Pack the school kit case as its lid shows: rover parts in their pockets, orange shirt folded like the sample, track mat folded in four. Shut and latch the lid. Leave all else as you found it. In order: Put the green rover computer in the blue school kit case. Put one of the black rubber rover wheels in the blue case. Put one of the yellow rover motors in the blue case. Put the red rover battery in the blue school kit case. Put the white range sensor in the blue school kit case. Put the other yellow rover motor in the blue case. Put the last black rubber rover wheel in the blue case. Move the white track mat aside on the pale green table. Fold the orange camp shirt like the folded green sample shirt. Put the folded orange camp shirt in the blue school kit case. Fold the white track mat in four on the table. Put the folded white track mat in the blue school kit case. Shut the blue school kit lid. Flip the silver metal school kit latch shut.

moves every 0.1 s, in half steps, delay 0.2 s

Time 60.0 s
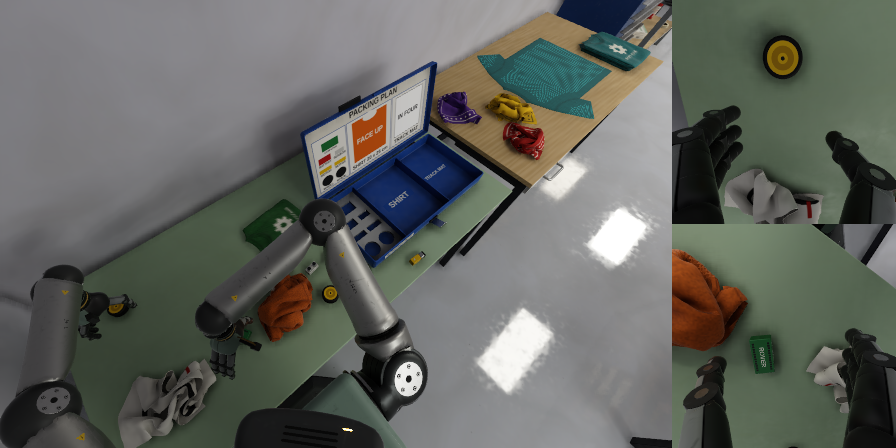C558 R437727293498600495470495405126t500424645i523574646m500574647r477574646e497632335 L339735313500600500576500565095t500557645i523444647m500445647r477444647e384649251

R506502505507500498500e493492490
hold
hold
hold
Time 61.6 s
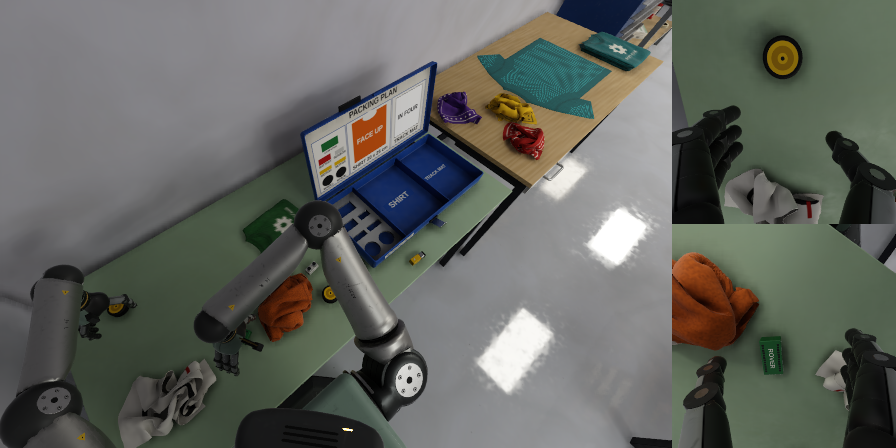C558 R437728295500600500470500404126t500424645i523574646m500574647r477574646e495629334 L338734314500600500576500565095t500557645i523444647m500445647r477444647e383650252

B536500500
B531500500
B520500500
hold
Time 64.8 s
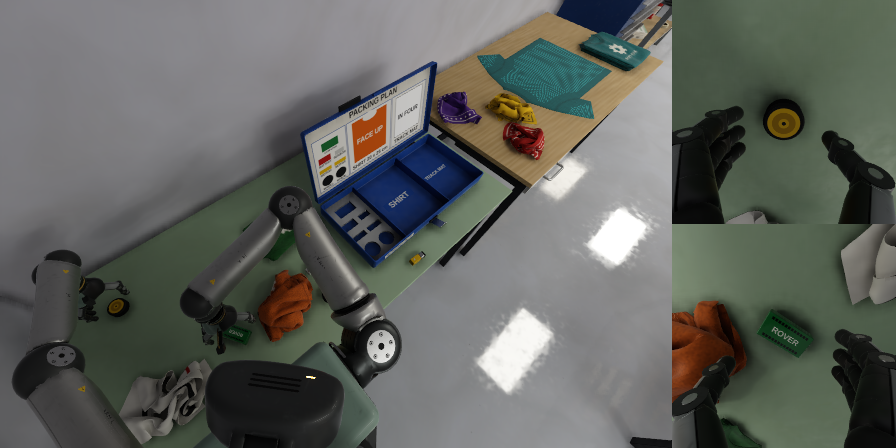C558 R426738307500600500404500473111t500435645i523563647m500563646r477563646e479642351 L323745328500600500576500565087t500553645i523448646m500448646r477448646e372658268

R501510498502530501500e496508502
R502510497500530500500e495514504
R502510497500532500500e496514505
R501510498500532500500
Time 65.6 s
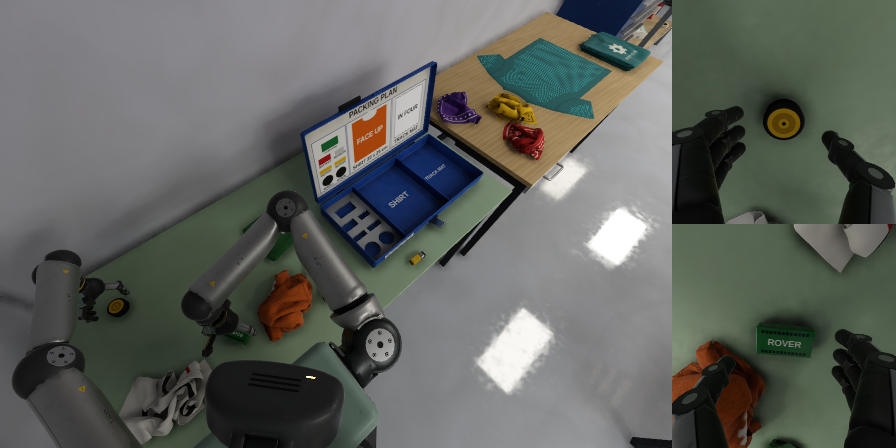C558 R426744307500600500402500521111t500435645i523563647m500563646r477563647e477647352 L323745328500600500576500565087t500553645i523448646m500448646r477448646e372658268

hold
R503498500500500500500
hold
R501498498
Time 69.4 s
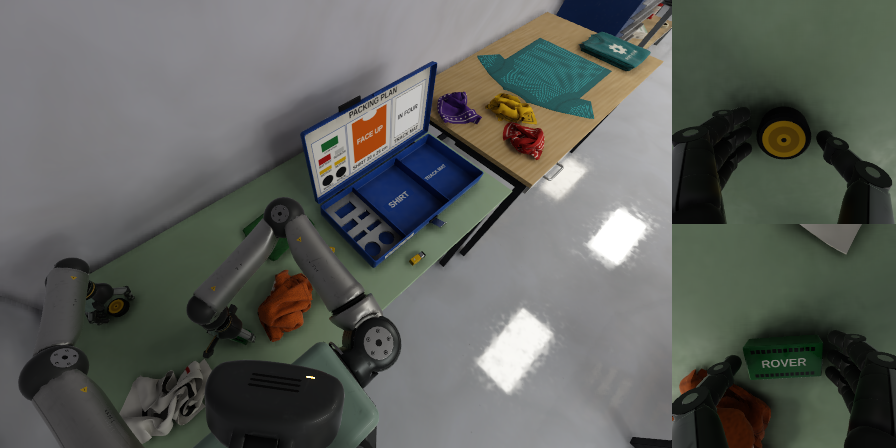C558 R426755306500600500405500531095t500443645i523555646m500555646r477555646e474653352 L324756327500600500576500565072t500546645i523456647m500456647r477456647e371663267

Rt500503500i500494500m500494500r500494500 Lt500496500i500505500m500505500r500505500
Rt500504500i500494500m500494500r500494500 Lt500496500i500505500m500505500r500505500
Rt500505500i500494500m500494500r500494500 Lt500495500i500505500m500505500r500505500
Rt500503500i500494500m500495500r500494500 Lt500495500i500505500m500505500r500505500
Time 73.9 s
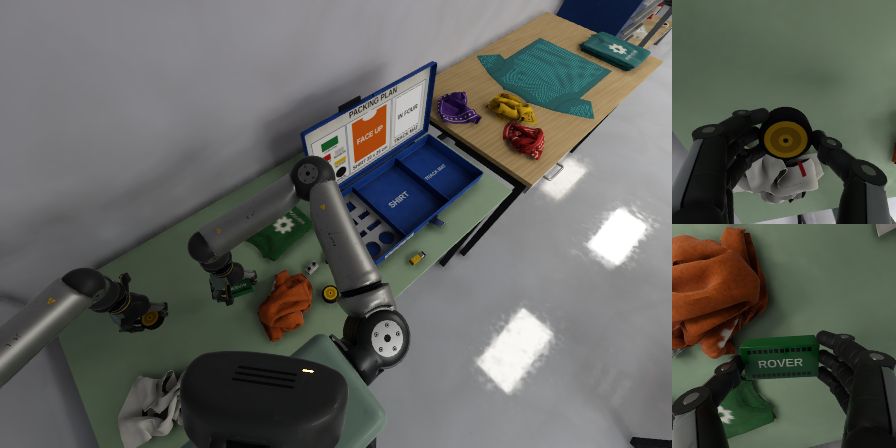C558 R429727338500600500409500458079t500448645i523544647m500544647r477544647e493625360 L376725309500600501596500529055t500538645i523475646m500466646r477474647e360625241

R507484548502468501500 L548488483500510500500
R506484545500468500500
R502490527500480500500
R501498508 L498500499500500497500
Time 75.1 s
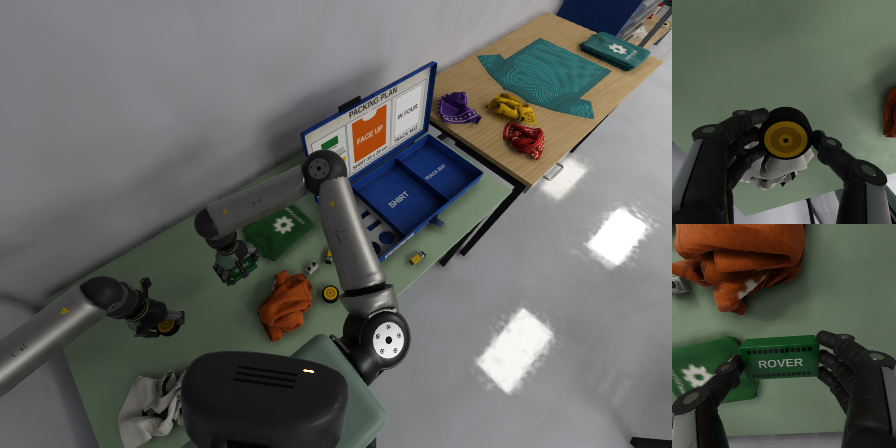C558 R430723350499600500424500435079t500448645i523544647m500544647r477544647e498622360 L386723306501600500598499520055t500538645i523475646m500466646r477474647e361623240

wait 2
B500498500
B499493500
B497486500
B495479500
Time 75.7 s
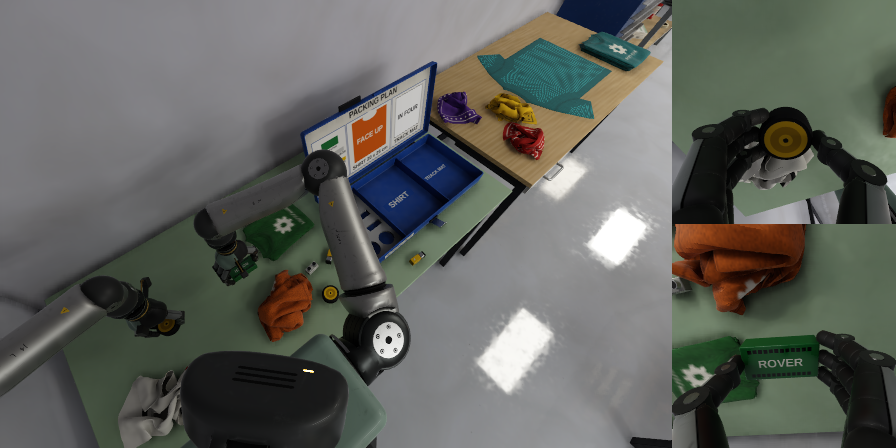C558 R430723350500600500424500435079t500448645i523544647m500544647r477544647e499622361 L386723306501600501598499520055t500538645i523475646m500466646r477474647e362623241

B493472500
B492465500
B490459500
R504498501 B489454500
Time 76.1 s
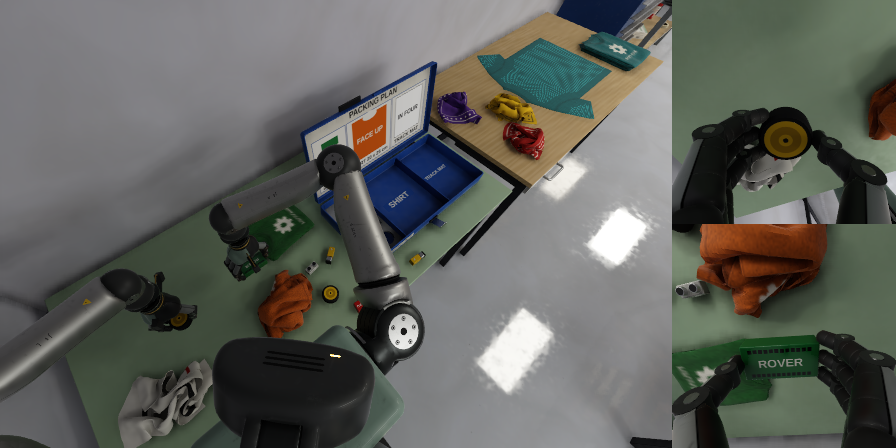C558 R442723356500600500424500435079t500448645i523544647m500544647r477544647e510622366 L398723311501600501598499520055t500538645i523475646m500466646r477474647e373623246

B488448500
B487444500
B486440500
B486436500
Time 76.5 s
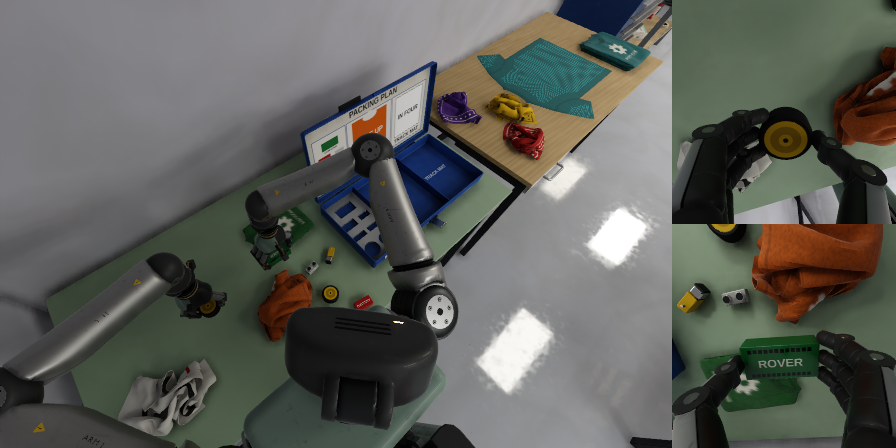C558 R462723366500600500424500435079t500448645i523544647m500544647r477544647e531622377 L418723322501600501598499520055t500538645i523475646m500466646r477474647e393623257

B485433501
B484433501
B484432500
B484430500
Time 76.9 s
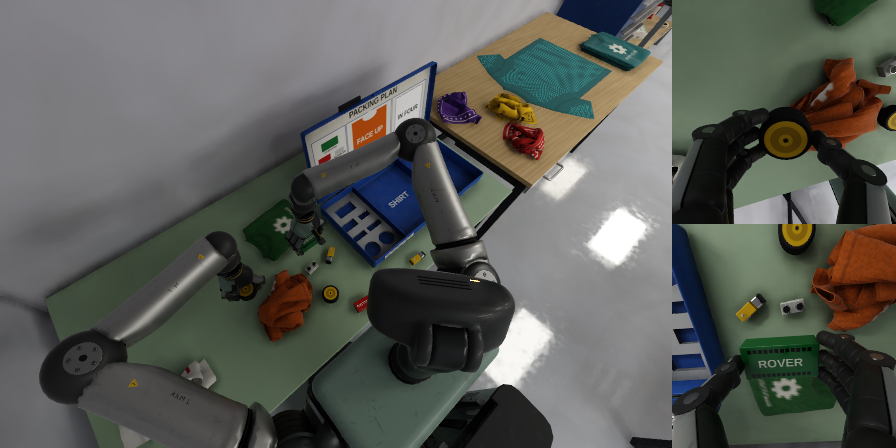C558 R489723380499600500424499435079t500448645i523544647m500544647r477544647e557622390 L445723335501600500598499520055t500538645i523475646m500466646r477474647e420623270

B485432500
B485434500
B485436500
B486439500
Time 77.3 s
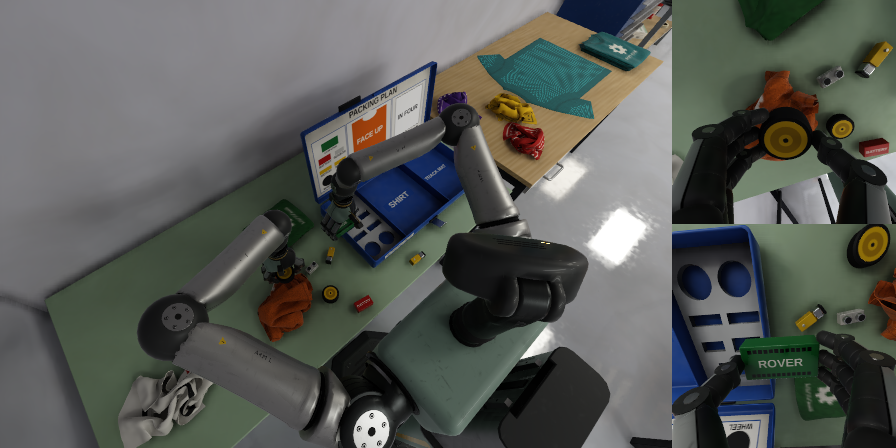C558 R517723394499600500424499435079t500448645i523544647m500544647r477544647e585622404 L473723350501600500598499520055t500538645i523475646m500466646r477474647e448623284

B487442500
B488447500
B488452500
B490458500
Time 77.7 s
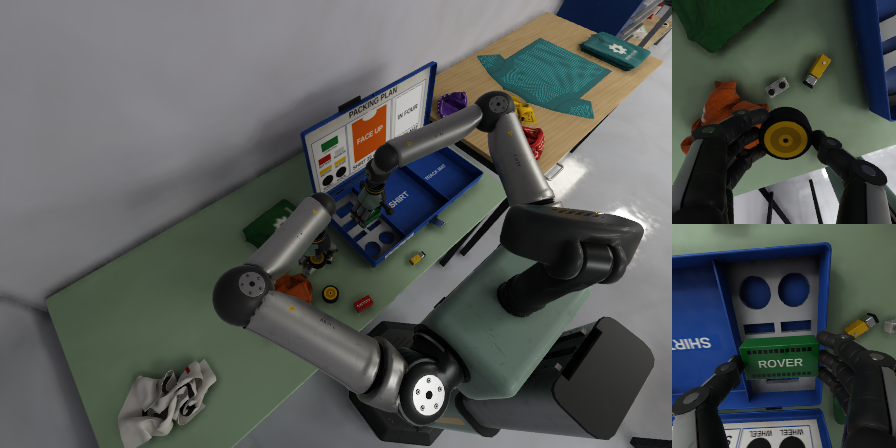C558 R541723406499600500424499435079t500448645i523544647m500544647r477544647e608622416 L497723362500600500598500520055t500538645i523475646m500466646r477474647e471623296

B491463500
L498498496 B493469500
B494476500
B496483500
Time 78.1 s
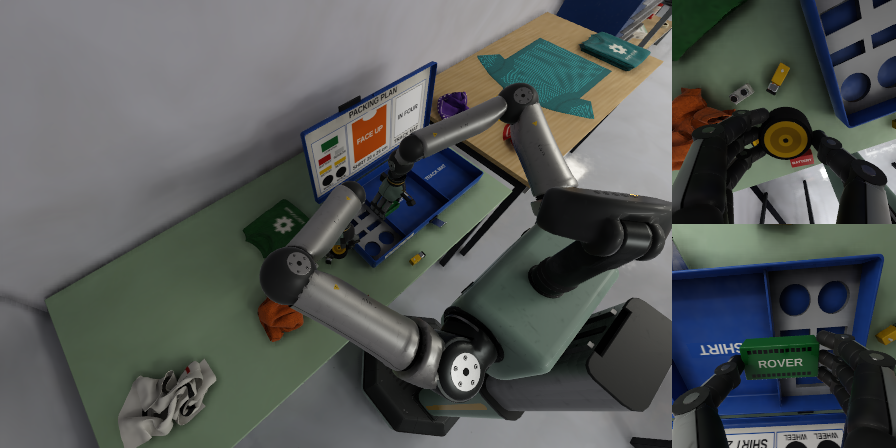C558 R556723414499600500424499435079t500448645i523544647m500544647r477544647e624622424 L512723369500600500598500520055t500538645i523475646m500466646r477474647e487623304

B498491500
hold
hold
hold
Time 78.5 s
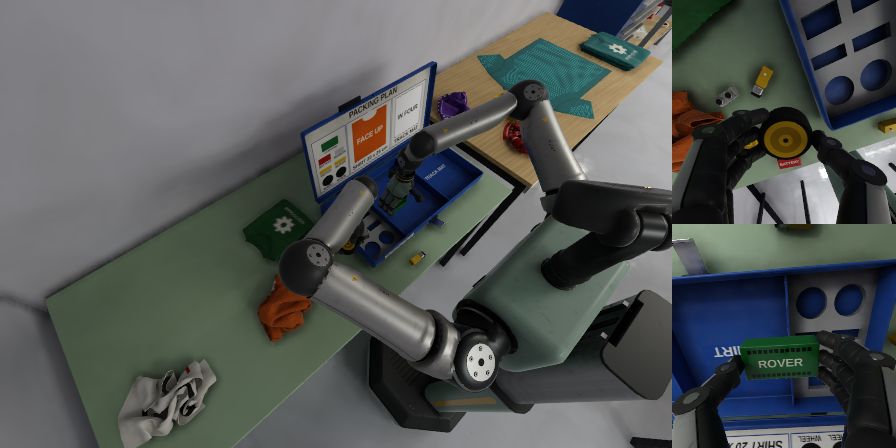C558 R560723416499600500424499435079t500448645i523544647m500544647r477544647e628622426 L516723372500600500598500520055t500538645i523475646m500466646r477474647e491623306

hold
hold
hold
R501498498
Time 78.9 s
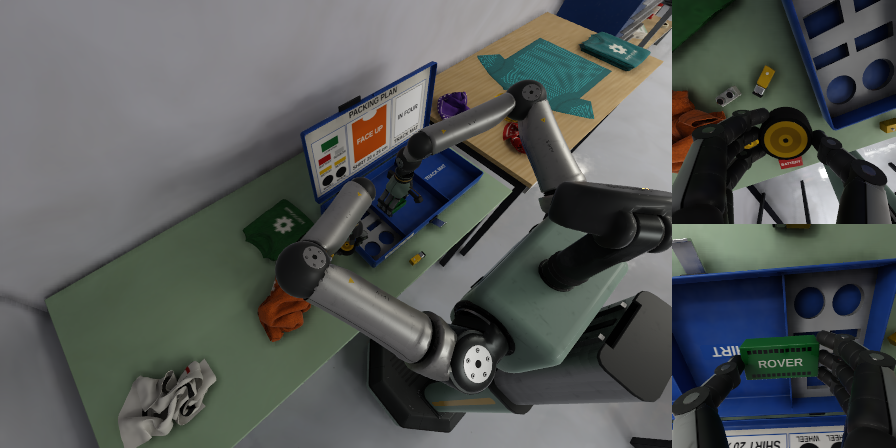C558 R560723416499600500424500435079t500448645i523544647m500544647r477544647e628622426 L516723371501600500598499520055t500538645i523475646m500466646r477474647e491623306

hold
hold
hold
R470502507
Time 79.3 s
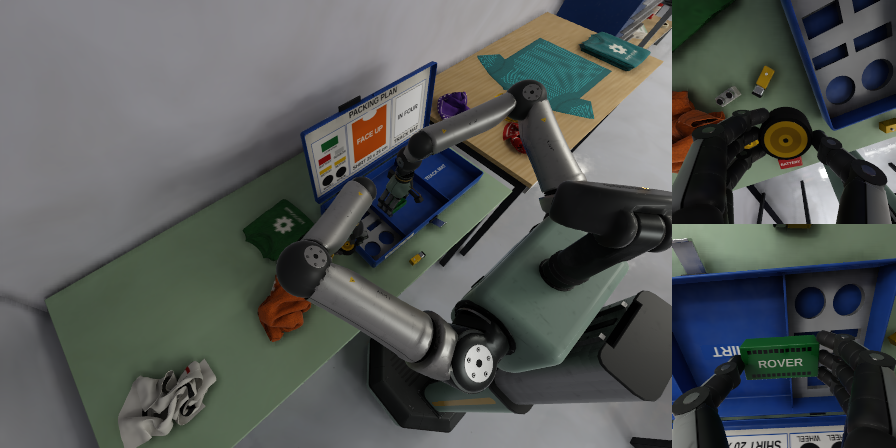C558 R560723416499600500424500435079t500448645i523544647m500544647r477544647e628622426 L516723371501600500598499520055t500538645i523475646m500466646r477474647e491623306

R435504516
R421506518
R423506519
R426506519
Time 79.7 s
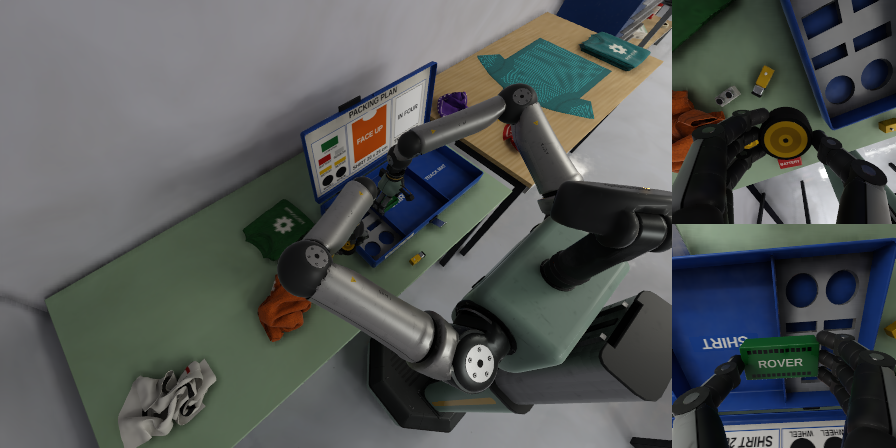C558 R548724419500600500424500435079t500448645i523544647m500544647r477544647e618624423 L516723371501600500598499520055t500538645i523475646m500466646r477474647e491623306

R426506519
R426506519
R426506519e421526442
R426508519501500498500e418536430
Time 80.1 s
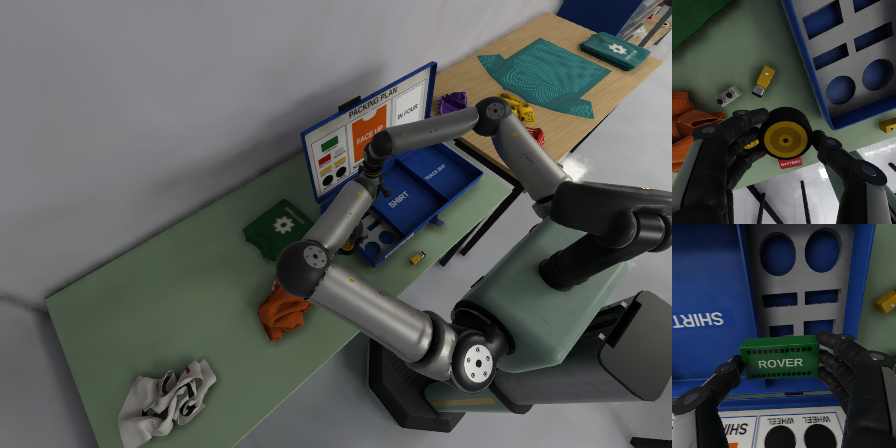C558 R531726424500600500424500435079t500448645i523544647m500544647r477544647e602629414 L516723371501600500598499520055t500538645i523475646m500466646r477474647e491622306

R431504518
R457502510502500501500
R488498503
hold
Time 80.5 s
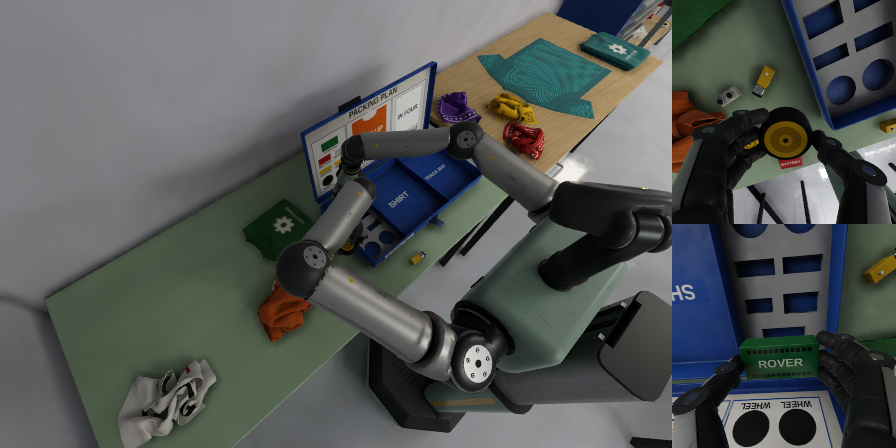C558 R517727427501600500424501434079t500448645i523544647m500544647r477544647e587637401 L515723371501600501598499520055t500538645i523475646m500466646r477474647e491623306

R507496500500500503500
hold
hold
hold
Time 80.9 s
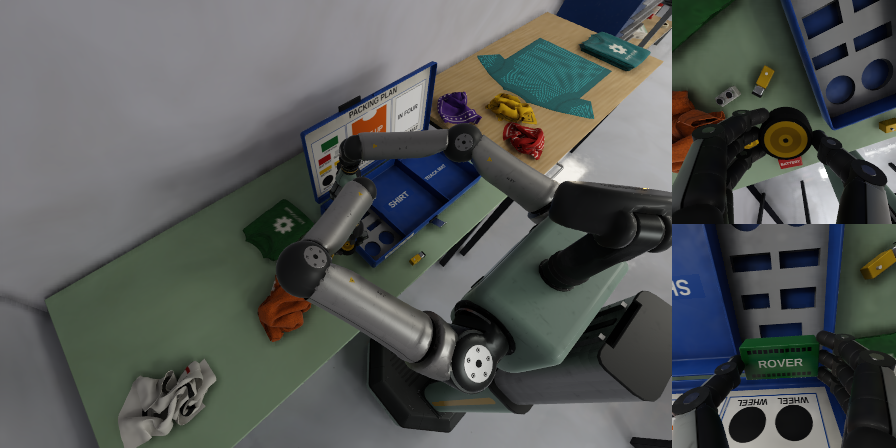C558 R517727428500600500424500435079t500448645i523544647m500544647r477544647e588636402 L516723371501600501598499520055t500538645i523475646m500466646r477474647e491623306

hold
hold
R506498499
R506500499
hold
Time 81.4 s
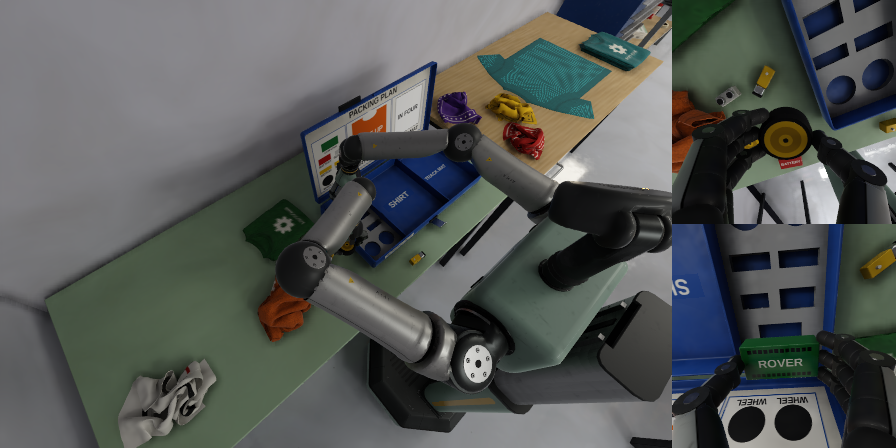C558 R517727428500600500424500434079t500448645i523544647m500544647r477544647e588636402 L516723371501600501598499520055t500538645i523475646m500466646r477474647e491623306

hold
hold
R506500499
R504504501
R503508500
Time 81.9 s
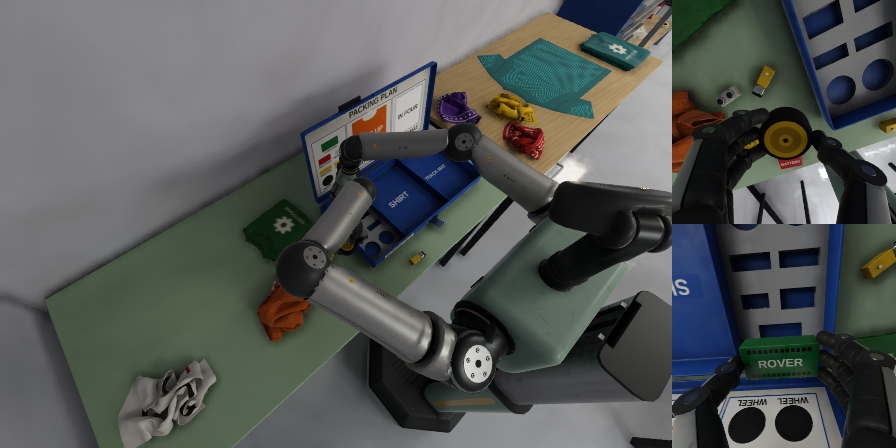C558 R517727428500600500424500435079t500448645i523544647m500544647r477544647e588637402 L516723371501600501598499520055t500538645i523475646m500466646r477474647e491623306

R503510500
R504510501
R504510501
R504508501
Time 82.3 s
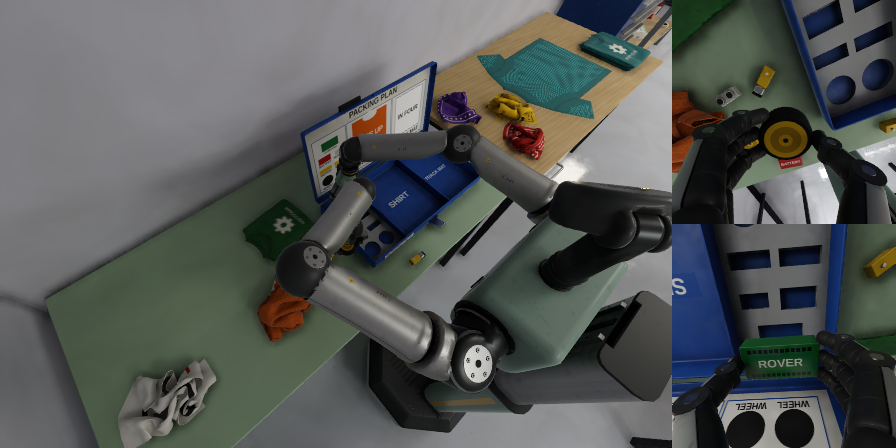C558 R517730428500600500424500434079t500448645i523544647m500544647r477544647e587638402 L516723371501600501598499520055t500538645i523475646m500466646r477474647e491623306

R503508500
R503508500e491524496
R503510500
R504510501
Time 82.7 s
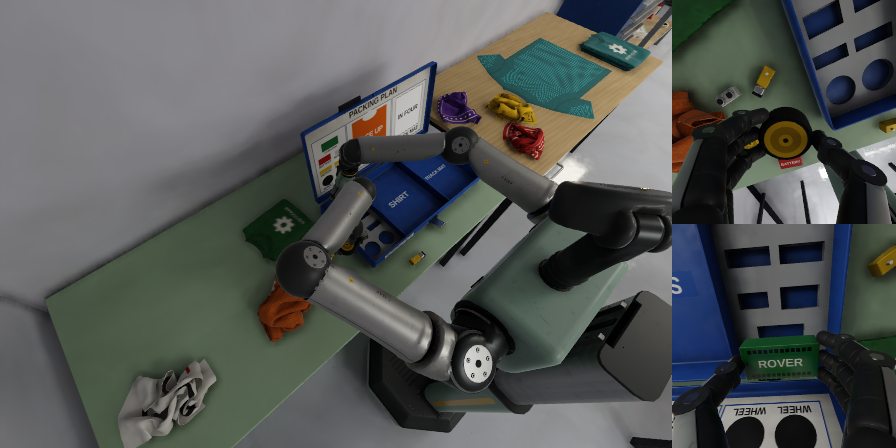C558 R517732428500600500424500434079t500448645i523544647m500544647r477544647e587640402 L516723371501600501598499520055t500538645i523475646m500466646r477474647e491623306

R504508501
R506508499
R504510498
R503510500500498500500
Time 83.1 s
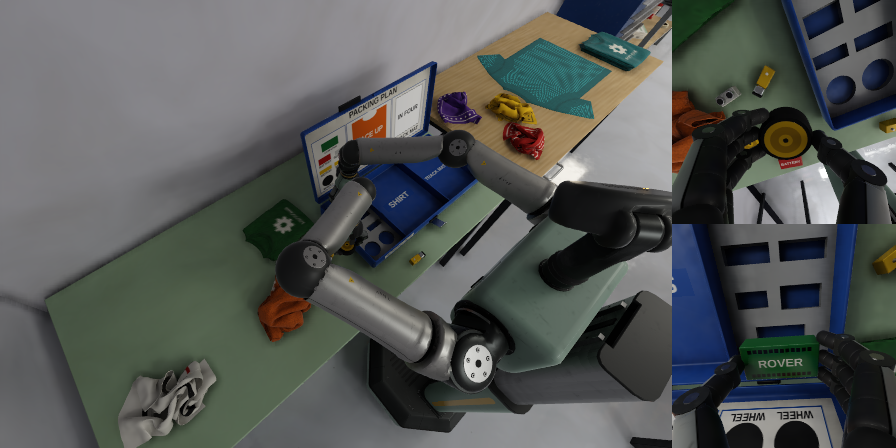C558 R517735429500600500424500435079t500448645i523544647m500544647r477544647e586643402 L516723371501600501598499520055t500538645i523475646m500466646r477474647e491622306

R503510500
R504508501
R504508501
R504508501
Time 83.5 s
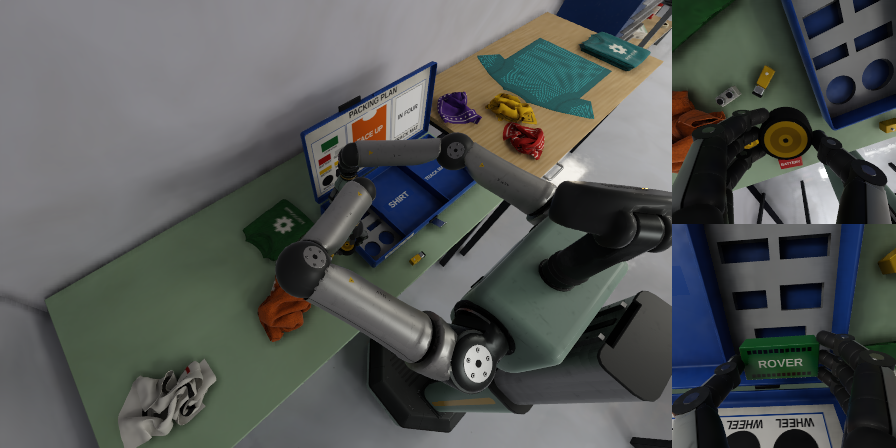C558 R516737429500600500425500434079t500448645i523544647m500544647r477544647e586644402 L516723371501600501598499520055t500538645i523475646m500466646r477474647e491622306

R503510500
R503510500
R503510500
R504508501
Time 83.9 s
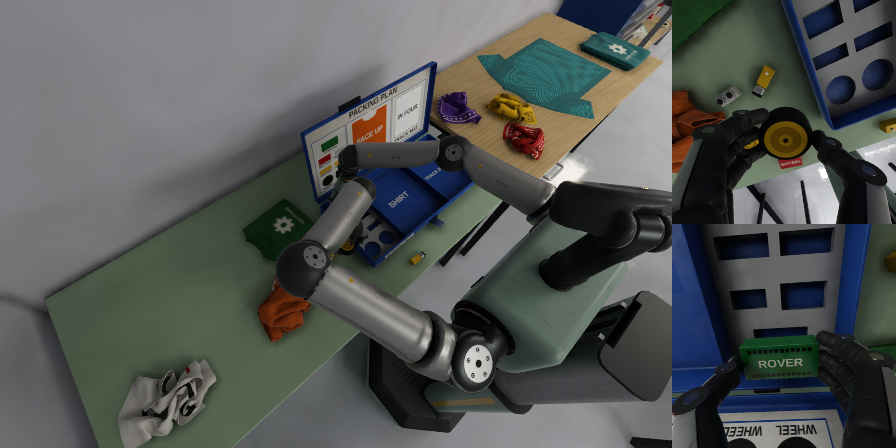C558 R516740429500600500425500434079t500448645i523544647m500544647r477544647e585647401 L516723371501600501598499520055t500538645i523475646m500466646r477474647e491622306

R506508499
R506508499
R503510500
R503510500
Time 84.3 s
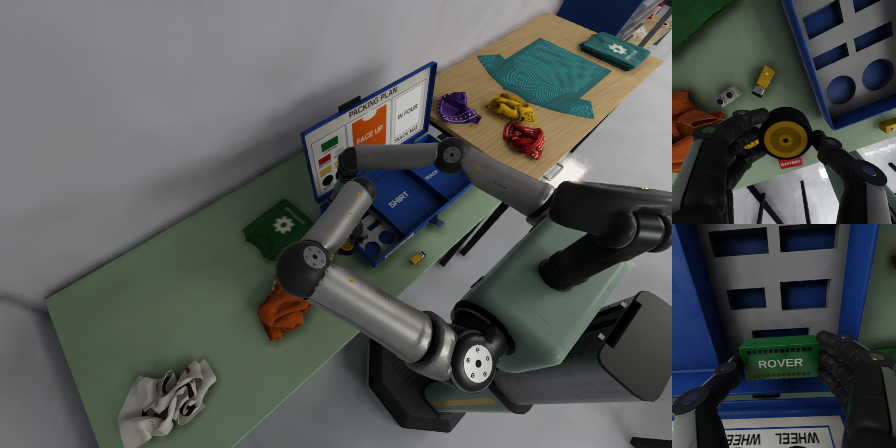C558 R516742430500600500425500434079t500448645i523544647m500544647r477544647e585649401 L516723371501600501598499520055t500538645i523475646m500466646r477474647e491622306

R503508500
R504508501
R506508499
R504508501
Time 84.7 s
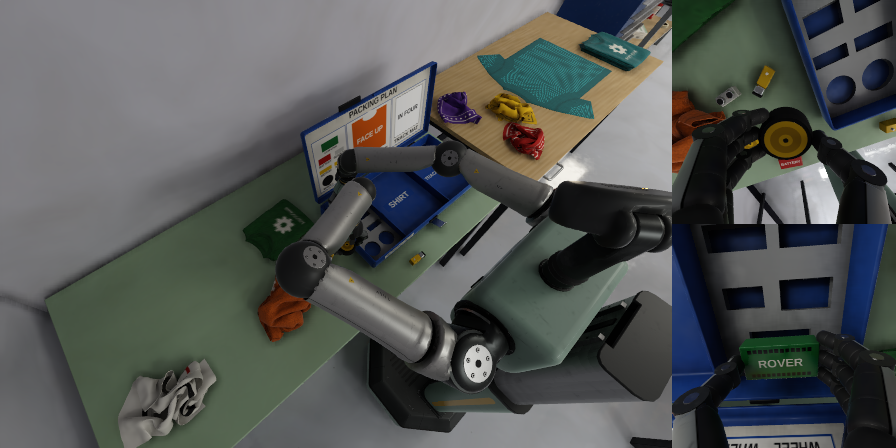C558 R516745430500600500425500434079t500448645i523544647m500544647r477544647e584651400 L516723371501600501598499520055t500538645i523475646m500466646r477474647e491622306

R504508501
hold
R504500498
hold
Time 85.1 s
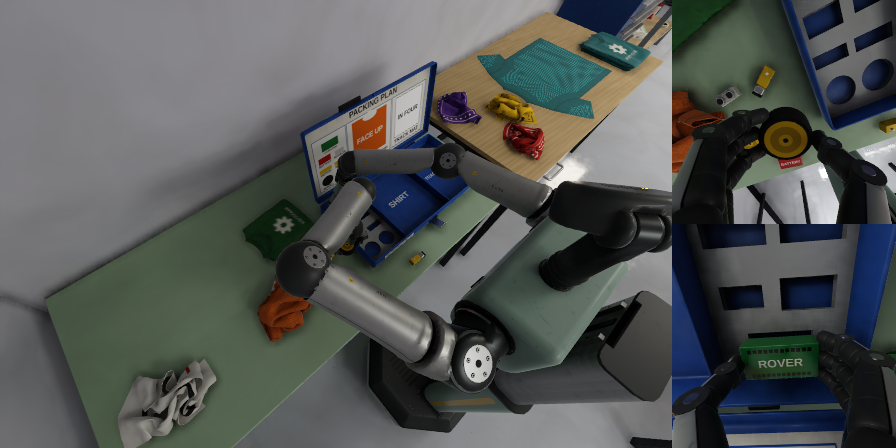C558 R516747430500600500425500434079t500448645i523544647m500544647r477544647e584652400 L516723371501600501598499520055t500538645i523475646m500466646r477474647e491622306

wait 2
R506502499
R506506499
R506506499
R504506498
